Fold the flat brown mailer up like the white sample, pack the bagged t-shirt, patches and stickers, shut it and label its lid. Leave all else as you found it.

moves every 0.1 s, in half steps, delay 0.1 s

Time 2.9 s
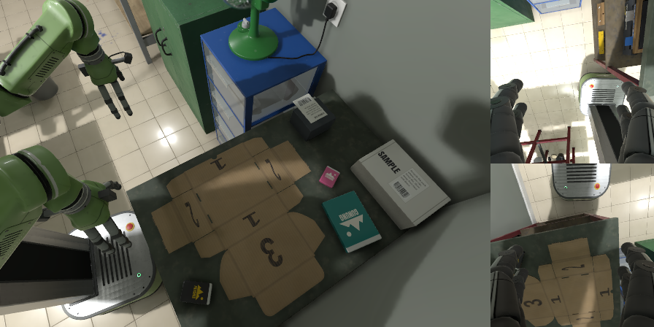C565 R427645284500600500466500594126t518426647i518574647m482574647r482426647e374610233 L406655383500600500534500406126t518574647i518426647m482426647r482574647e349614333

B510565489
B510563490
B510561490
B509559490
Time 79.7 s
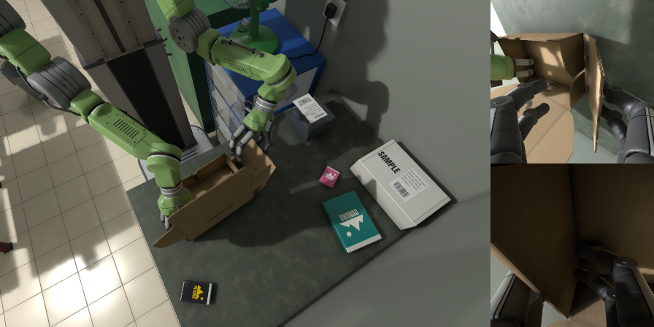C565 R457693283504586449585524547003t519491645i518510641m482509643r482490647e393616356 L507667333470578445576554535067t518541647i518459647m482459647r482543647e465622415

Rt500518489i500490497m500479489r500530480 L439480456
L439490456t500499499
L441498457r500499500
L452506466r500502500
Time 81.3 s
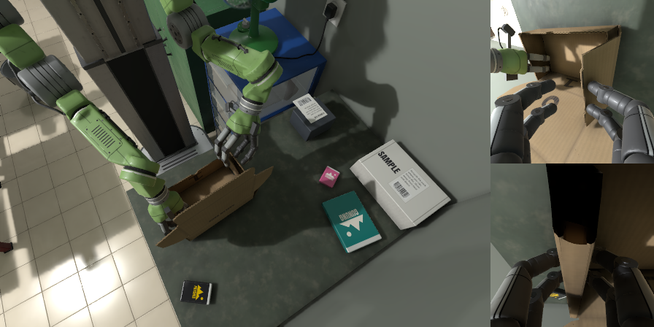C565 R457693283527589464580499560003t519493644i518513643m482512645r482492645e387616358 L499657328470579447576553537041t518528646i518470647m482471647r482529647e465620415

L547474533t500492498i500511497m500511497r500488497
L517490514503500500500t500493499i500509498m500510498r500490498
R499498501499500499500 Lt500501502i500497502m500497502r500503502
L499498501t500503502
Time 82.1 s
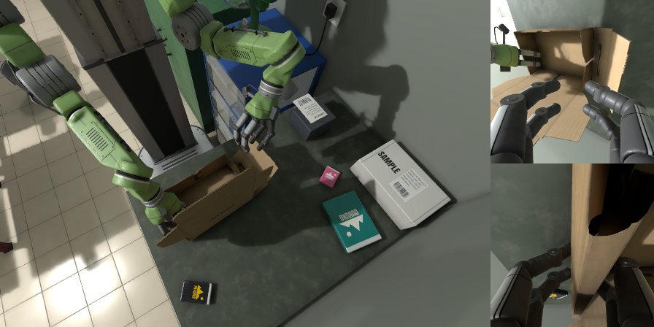C565 R457693283530589466579496561003t519494643i518513643m482512645r482493645e386616358 L510651334471582450576551540032t518524647i518476647m482476647r482524647e469618412

L586538541
L583544538500502500500
L564560530500502500500
L538572518500502500500
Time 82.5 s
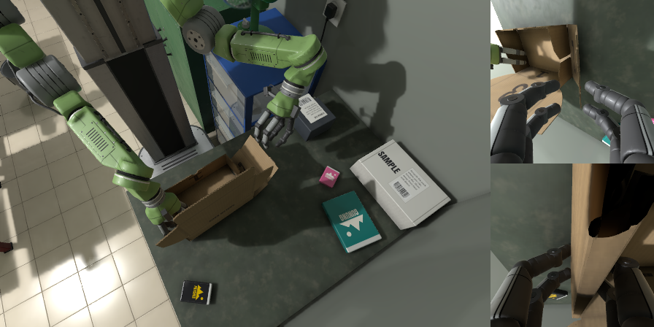C565 R457694283530589466579496561003t519494643i518513643m482512645r482493645e386616358 L527659342469581450576552538033t518524647i518476647m482476647r482524647e478618408

L507572504499500501500
L480558489499500501500
L462520476
Ri500488497m500474486r500528481 L451482467
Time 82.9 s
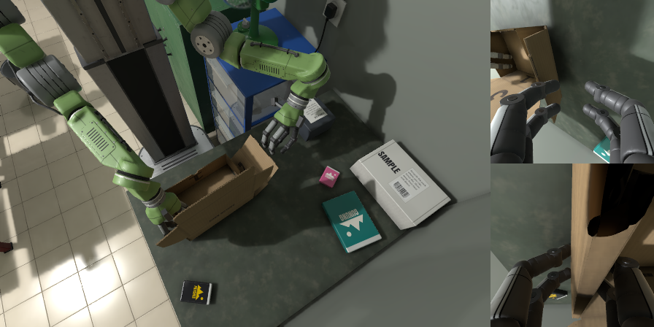C565 R457693283530589466579497561003t519494643i518513643m482512645r482493645e386616358 L530674343467580450575554537033t518524647i518476647m482476647r482524647e481621407

L445464464499500499500
L444464463
L444470460
L445474462500500500500
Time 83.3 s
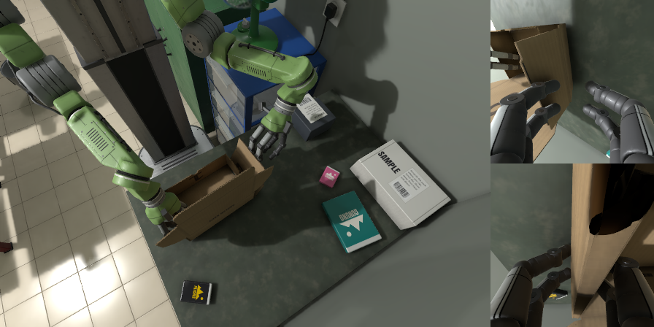C565 R457693283530589466579497561003t519494643i518513643m482512645r482493645e386616358 L519669335468580450576554537033t518524647i518476647m482476647r482524647e475621408

L455484469501498499500
L468492476501498493500i500500499
L470500479503498489500
L472504477504496484500
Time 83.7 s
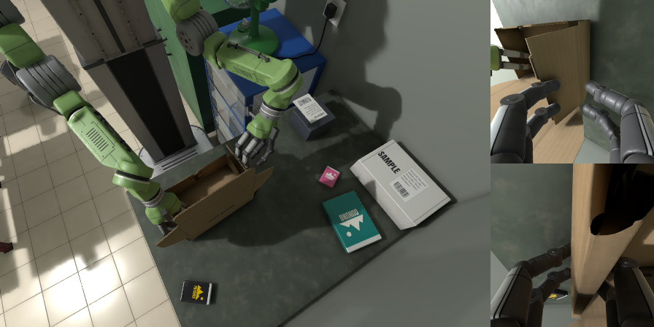C565 R457694283530589466579496561003t519494643i518513643m482512645r482493645e386616358 L510665328470582450577551538032t518524647i518476647m482476647r482524647e471621410

L472510477504494482500i500498500
L475514477504494482500
L476520479506494480500i500498501
L479524482506494480500
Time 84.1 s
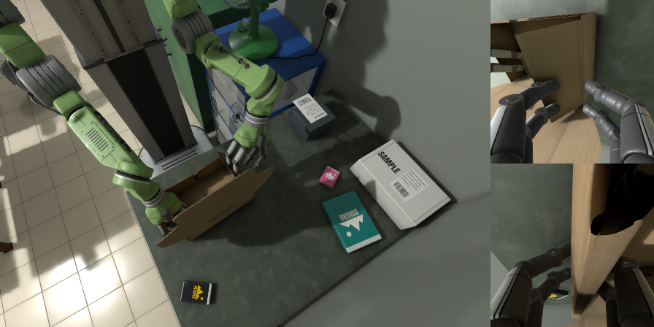C565 R457693283530589466579496561003t519494643i518513643m482512645r482493645e386616358 L505667323482586453581540542032t518524647i518476646m482476647r482524647e467622412

L487516490504496487500
Li500498501
L500502500499498499500
hold
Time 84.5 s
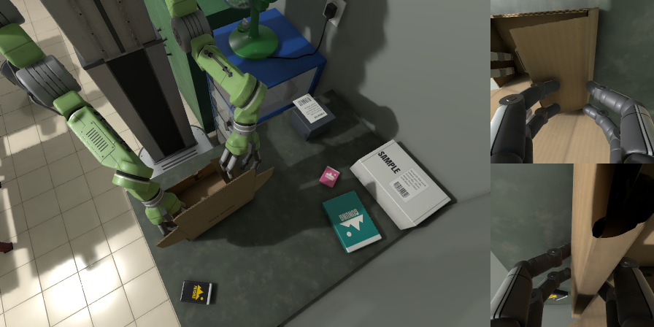C565 R457694283530589466579496561003t519494643i518513643m482512645r482493645e386616358 L502671320492589455583530546032t518524647i518476646m482476647r482524647e466622413

Li500497502
L499500501
L499502501501500499500
L503512500506496489500
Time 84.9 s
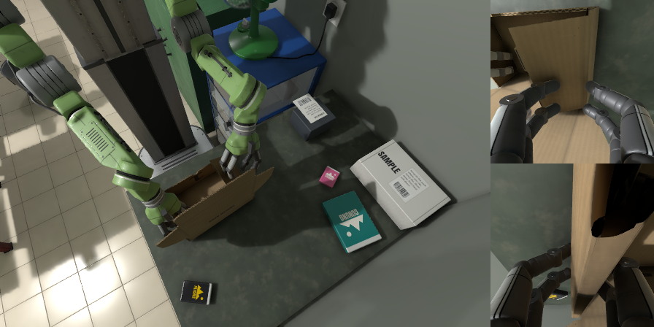C565 R457694283530589466579496561003t519494643i518513643m482512645r482493645e386616358 L502671320493589455583530546032t518524647i518476647m482476647r482524647e466622413

L507522499509492477500
L506528497509490472500
L504530496509488472500
L501534493510490473500i500502500
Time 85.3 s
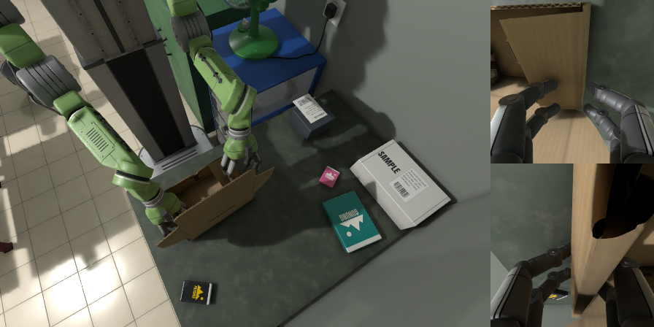C565 R457694283530589466579496561003t519494643i518513643m482512645r482493645e386616358 L504675320506591459584517551036t518524647i518473648m482476647r482524647e465623414

L499536490510492479500i500503499
Rt500517489i500489498m500473485r500528480 L500538492509494489500
R500498500496500499500 L504540496507496496500i500503499
L504538499506498500500
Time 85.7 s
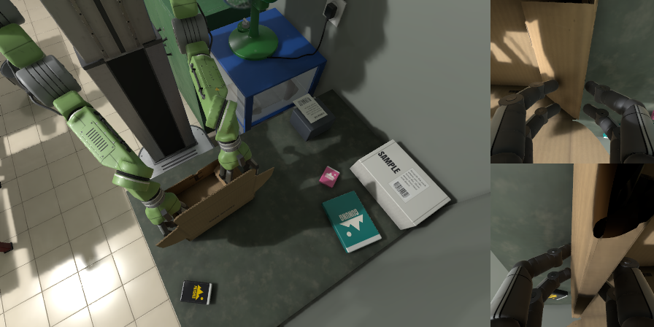C565 R457694283530589466579496561003t519494643i518514643m482512645r482493645e387616357 L504682318522592467582501557035t518524647i518474647m482476647r482524647e466624412

L500534500504500501500i500503500
L500532500504500501500i500503500
L499528499504500501500
R499500501 L499516499503500503500i500503500
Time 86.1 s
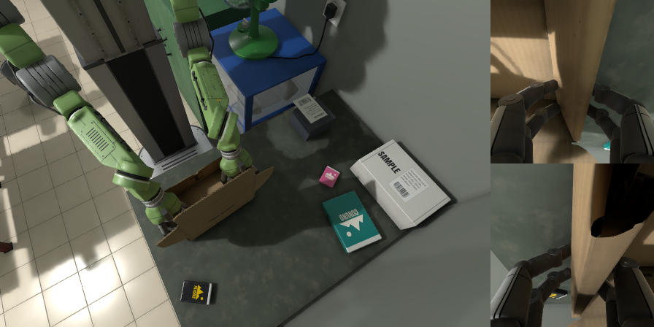C565 R457693283530589466579497561003t519494643i518514643m482512645r482493645e386616358 L505690317521593471582500558034t518524647i518474647m482476647r482524647e467625408

Li500503500
hold
L500500503
Lt500497500i500501500m500503500r500497500
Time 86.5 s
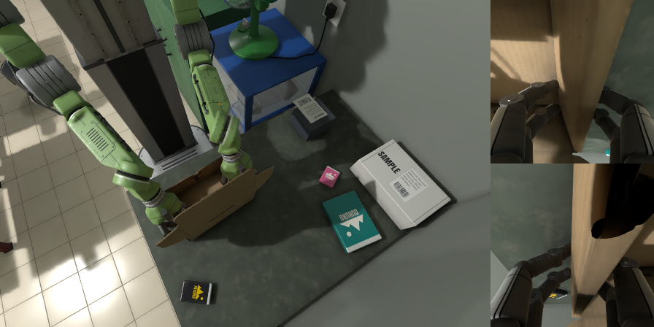C565 R457693283530589466579497561003t519494643i518514643m482512645r482493645e386616358 L505692317520594472582500558033t518524647i518476647m482476647r482524647e467625407

L503500503497502503500t500495500m500505500r500494500
L506500506496502504500t500495500m500505500
L507500507494502506500t500495500i500501500m500505500r500494500
L507498507494502506500t500495500i500501500m500501500r500494500
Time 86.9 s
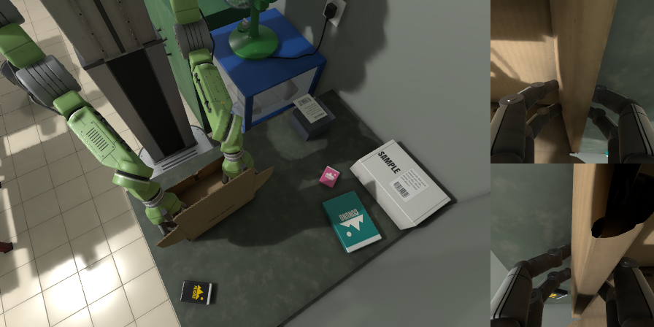C565 R457693283530589466579497561003t519494643i518514643m482512645r482493645e386616358 L505692317517594470582503557029t518519647i518475647m482479647r482519647e467625408

L507498507494502506500t500495500r500494500
L507500507493504507500t500495500m500501499r500494500
L506500506491504508500t500494500i500502499r500494500
L506498506489506511500t500493497i500515496m500515495r500490496
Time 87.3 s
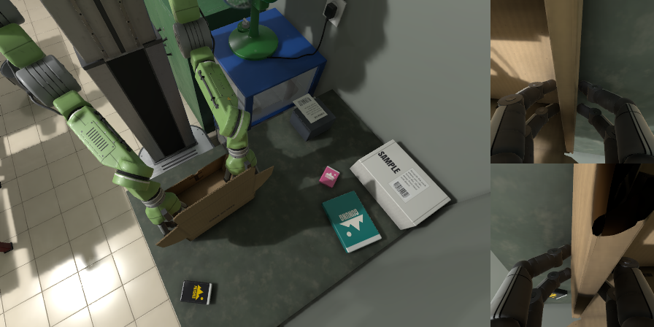C565 R457693283530589466579497561003t519494643i518514643m482512645r482493645e386616358 L506692318511593465583511555026t518514647i518472648m482475648r482513647e467625410

L504496504486506511500t500482490i500536485m500536483r500472484
L503498506486508511500t500471481i500551470m500551468r500459469
L503506506482510513500t500470480i500553467m500552465r500457466
L501514504476512515500i500542473m500545470r500459468
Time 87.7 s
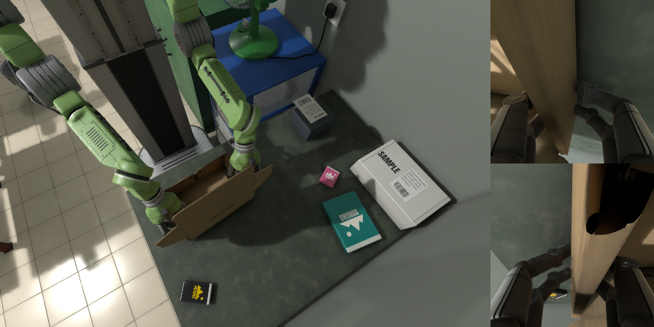C565 R457693283530589466579497561003t519494643i518514643m482512645r482493645e386616358 L507692319501590456584523549004t518506643i518487643m482487644r482506644e467625412

L500516503473512515500t500474484i500537476m500540474r500460470
L500518503473512515500t500476485i500538475m500541472
L499516504482510510500t500476486
Rm500472484 Lt500475484m500542469r500459468
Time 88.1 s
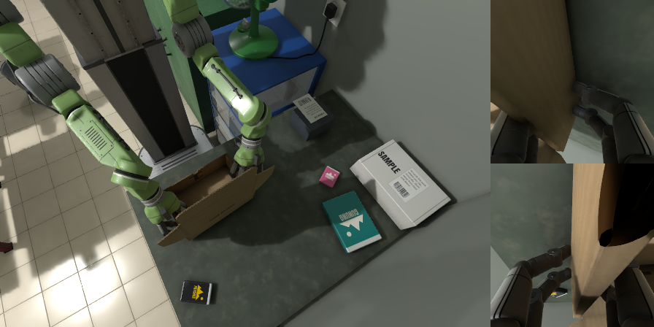C565 R456692283531589466579496561003t519494643i518514642m482513645r482493644e386616358 L507694319491582444584537540003t518505642i518486643m482487645r482507644e466626413

hold
hold
L497520503t500477486i500536478m500540472r500462472
L497524503t500482491i500529485m500533480r500469480
